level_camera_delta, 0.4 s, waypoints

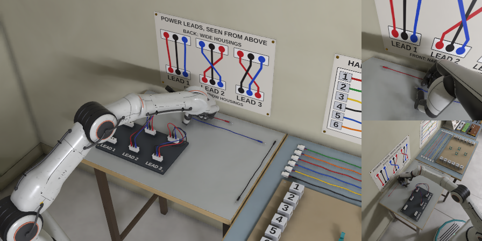R -32 1250 1510, -32 92 23, 57 0 82, 5, tips 25 48 155, 25 86 157, 9 62 105, -14 57 94, -30 55 85. Base. Camera 2030, -4 64 77, 100 6 0

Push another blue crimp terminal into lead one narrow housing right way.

R500502500500500500495t500505500i501494500m500500500r500500499l500500500 B500500500
